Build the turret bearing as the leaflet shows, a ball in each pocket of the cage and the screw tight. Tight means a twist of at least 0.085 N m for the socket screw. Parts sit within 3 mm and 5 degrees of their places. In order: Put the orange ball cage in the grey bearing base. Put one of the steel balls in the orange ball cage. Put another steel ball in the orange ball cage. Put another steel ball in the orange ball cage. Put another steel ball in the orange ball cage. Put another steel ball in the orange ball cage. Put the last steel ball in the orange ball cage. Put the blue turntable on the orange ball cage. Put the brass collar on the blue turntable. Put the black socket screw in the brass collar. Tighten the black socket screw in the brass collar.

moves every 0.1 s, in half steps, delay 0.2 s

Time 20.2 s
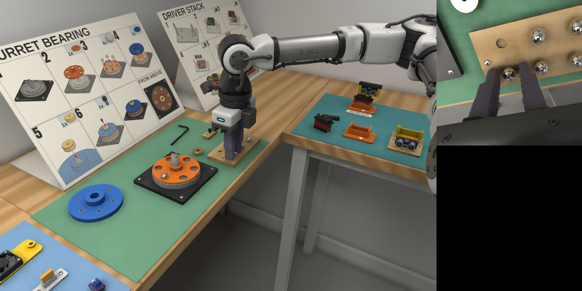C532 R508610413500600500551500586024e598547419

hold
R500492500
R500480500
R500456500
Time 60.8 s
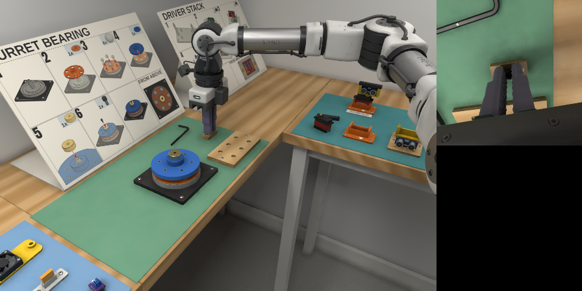C532 R493610440500600500545500589009e581549421

R501458498500486500500
R499434496500482500500
R492424477500478500500
R480434448500476500500
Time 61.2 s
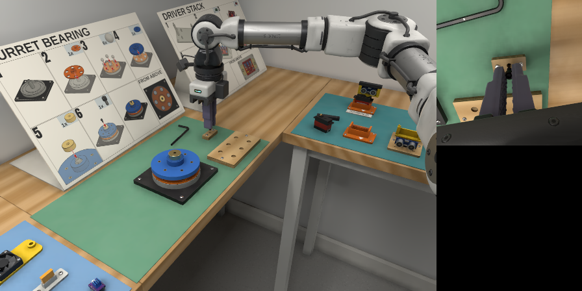C532 R493605440500600500539500592009e581547421

R469458417500476500500
R463482401500476500500
R461496394500478500500
R461500394498478499500
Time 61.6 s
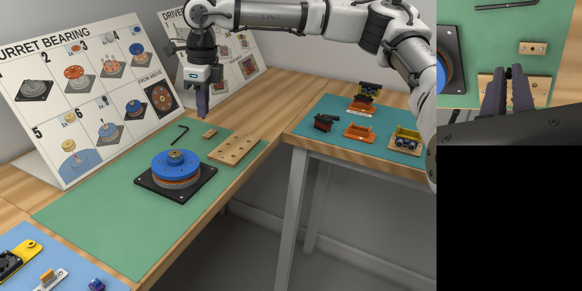C532 R489593428500600500524500597009e580540420

R462500397498478499500
R463500401500476500500
R467502415500478500500
R475504436500484500500
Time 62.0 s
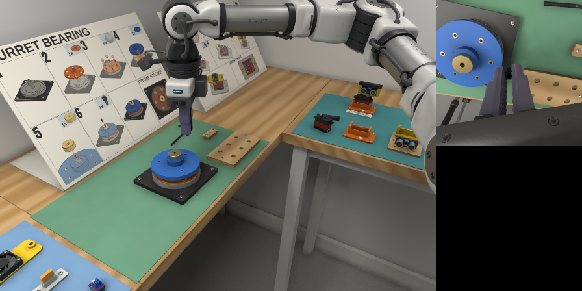C532 R481593407500600500508500600009e572539420

R486504462498490499500
R494502484
hold
hold
